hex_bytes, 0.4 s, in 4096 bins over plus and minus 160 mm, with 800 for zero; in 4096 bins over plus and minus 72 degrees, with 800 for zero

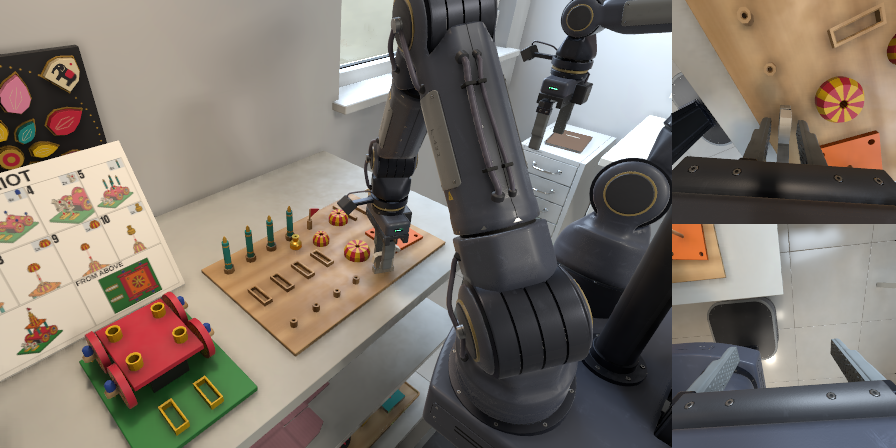R 444 338 830, 0 100 0, 71 0 71, 110. L 110 554 689, 0 100 0, -27 0 96, 30. Base. Camera 600, 1 57 82, 100 -3 0

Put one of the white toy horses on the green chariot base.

8008008008008008000007F57FF803804800800FFF800800800
